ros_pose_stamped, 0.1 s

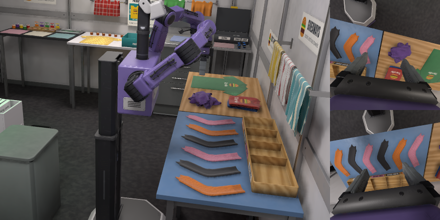R 357 39 1195, 0 0 -100, 0 100 0, 94. L 302 460 1180, 0 0 -100, 0 100 0, 94. Base. Camera 311 -1837 1709, -6 93 -37, 99 9 6
right_pose: {position: {x: 0.3573, y: 0.0388, z: 1.1946}, orientation: {x: 0.000, y: -1.000, z: 0.000, w: 0.001}}
right_gripper: {position: 0.0940}
left_pose: {position: {x: 0.3024, y: 0.4596, z: 1.1795}, orientation: {x: 0.000, y: -1.000, z: 0.000, w: 0.001}}
left_gripper: {position: 0.0940}
base: {forward: 0.0000, left: 0.0000, turn_left: 0.000}

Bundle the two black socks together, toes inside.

right_pose: {position: {x: 0.3566, y: 0.0394, z: 1.1951}, orientation: {x: 0.000, y: -1.000, z: 0.000, w: 0.000}}
left_pose: {position: {x: 0.3007, y: 0.4602, z: 1.1793}, orientation: {x: 0.000, y: -1.000, z: 0.000, w: 0.000}}
base: {forward: 0.0113, left: -0.0003, turn_left: -0.062}
